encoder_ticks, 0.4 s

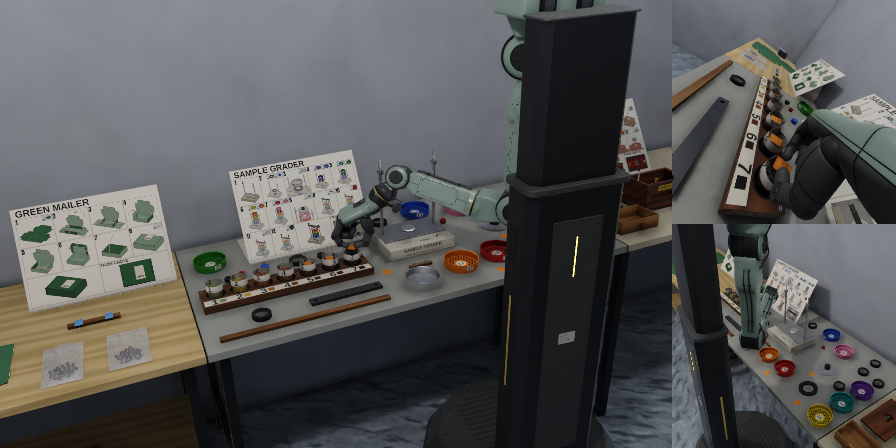R joints -49 -5 109 22 -64 -30, 322 416 71, 3 14 -99, 23 96 15, 4, tips 22 38 129, 24 70 131, 8 52 87, -14 49 77. Torso joints 667. Base. Camera -1335 847 957, 88 -21 -42, -26 -96 -6
1489,1996,3286,2293,1319,1709,4,22,38,129,24,70,131,8,52,87,-14,49,77,667,0,0,2048

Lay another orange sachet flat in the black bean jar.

1489,1997,3286,2293,1319,1709,6,22,37,129,24,71,131,8,52,87,-14,49,77,667,0,0,2048
